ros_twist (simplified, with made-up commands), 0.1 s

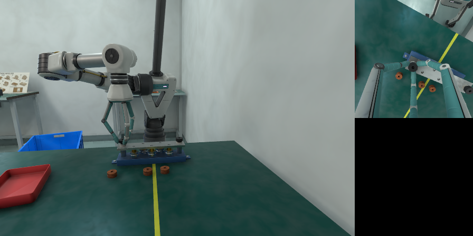R 610 -283 85, 0 0 -100, 33 94 0, 21, tips 0 -19 199, 14 7 198, -15 7 199. Base. Camera 1295 -349 329, -90 37 -24, 38 93 0

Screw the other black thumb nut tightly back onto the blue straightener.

twist: {linear: {x: 0.004, y: 0.001, z: 0.000}, angular: {x: -0.01, y: 0.01, z: -2.27}}
gripper: {position: 0.006}
thumb: {thumb_x: 0.000, thumb_y: 0.000, thumb_z: 0.000}
index: {index_x: 0.000, index_y: 0.000, index_z: 0.000}
middle: {middle_x: 0.000, middle_y: 0.000, middle_z: 0.000}
cmd_vel: {linear: {x: 0.000, y: 0.000}, angular: {z: 0.00}}
